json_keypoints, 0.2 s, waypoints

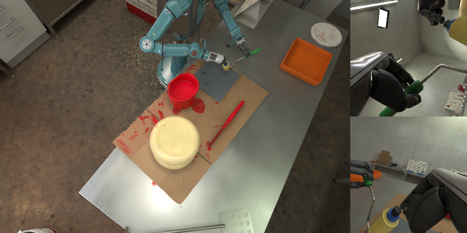R 398 -349 144, 54 40 -74, 84 -32 44, 0, tips 21 44 81, 17 47 124, 6 43 74. L 524 -234 136, 70 -66 -26, 15 50 -85, 16, tips 15 -29 124, 20 -59 125, 4 -60 125. Base. Camera 336 -1195 1160, -9 35 -93, 94 35 4
{"right": {"points": [332.5, -397.2, 232.4, 389.3, -346.2, 139.3, 406.1, -352.6, 148.2], "thumb": [20.8, 44.3, 80.6], "index": [17.2, 47.5, 124.4], "middle": [5.8, 43.4, 74.2]}, "left": {"points": [439.4, -154.9, 167.7, 526.6, -225.0, 120.9, 521.2, -243.0, 151.4], "thumb": [15.3, -28.7, 124.0], "index": [20.5, -59.3, 125.0], "middle": [4.0, -59.7, 124.9]}, "base": [0.0, 0.0, 0.000]}

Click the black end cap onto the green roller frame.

{"right": {"points": [333.1, -395.3, 228.4, 389.9, -344.3, 135.3, 406.7, -350.7, 144.2], "thumb": [20.7, 44.2, 80.5], "index": [17.0, 48.1, 124.5], "middle": [5.8, 43.4, 74.1]}, "left": {"points": [439.1, -155.2, 167.5, 525.2, -229.0, 126.9, 522.0, -239.6, 144.9], "thumb": [16.5, -49.1, 117.8], "index": [20.0, -44.8, 119.3], "middle": [4.6, -52.4, 121.3]}}
